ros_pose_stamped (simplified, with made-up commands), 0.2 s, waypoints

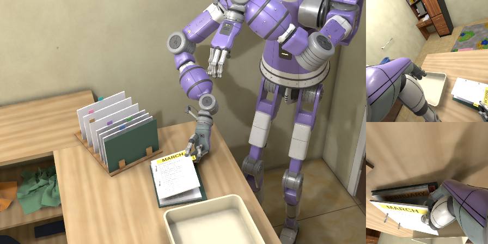R 504 -184 58, 100 -5 2, 4 33 -94, 0, tips 15 41 122, 23 55 124, 6 57 124, -10 43 56. L 480 -66 475, 0 0 -100, -100 0 0, 96, tips 15 12 123, 21 -106 124, 4 -106 125, -13 -107 122. Base. Camera 1766 554 1378, -67 -40 -62, -49 87 -4
right_pose: {position: {x: 0.5042, y: -0.1842, z: 0.0584}, orientation: {x: -0.390, y: 0.580, z: -0.426, w: 0.574}}
right_gripper: {position: 0.0002}
right_thumb: {thumb_x: 0.0152, thumb_y: 0.0410, thumb_z: 0.1225}
right_index: {index_x: 0.0229, index_y: 0.0551, index_z: 0.1243}
right_middle: {middle_x: 0.0061, middle_y: 0.0572, middle_z: 0.1242}
right_ring: {ring_x: -0.0100, ring_y: 0.0432, ring_z: 0.0561}
left_pose: {position: {x: 0.4802, y: -0.0661, z: 0.4752}, orientation: {x: 0.707, y: -0.707, z: 0.002, w: 0.001}}
left_gripper: {position: 0.0960}
left_thumb: {thumb_x: 0.0151, thumb_y: 0.0120, thumb_z: 0.1231}
left_index: {index_x: 0.0211, index_y: -0.1057, index_z: 0.1242}
left_middle: {middle_x: 0.0040, middle_y: -0.1063, middle_z: 0.1253}
left_ring: {ring_x: -0.0125, ring_y: -0.1069, ring_z: 0.1216}
base: {forward: 0.0000, left: 0.0000, turn_left: 0.000}

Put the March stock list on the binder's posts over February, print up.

right_pose: {position: {x: 0.5049, y: -0.1836, z: 0.0540}, orientation: {x: -0.379, y: 0.621, z: -0.383, w: 0.569}}
right_gripper: {position: 0.0005}
right_thumb: {thumb_x: 0.0176, thumb_y: 0.0586, thumb_z: 0.1146}
right_index: {index_x: 0.0222, index_y: 0.0488, index_z: 0.1210}
right_middle: {middle_x: 0.0055, middle_y: 0.0501, middle_z: 0.1207}
right_ring: {ring_x: -0.0100, ring_y: 0.0433, ring_z: 0.0561}
left_pose: {position: {x: 0.4804, y: -0.0659, z: 0.4753}, orientation: {x: 0.707, y: -0.707, z: 0.000, w: 0.000}}
base: {forward: -0.0001, left: 0.0000, turn_left: 0.000}
